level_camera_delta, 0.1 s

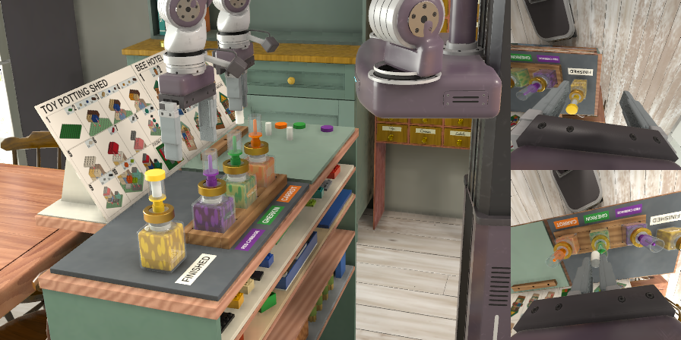R -55 413 1480, 1 100 1, -36 1 -93, 17. L -123 380 1128, -1 100 0, -48 0 -88, 94. Base. Camera 1534, -2 36 93, 100 4 0

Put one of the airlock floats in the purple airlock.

R476500448499500501494 L500500500500500500500 B500500500
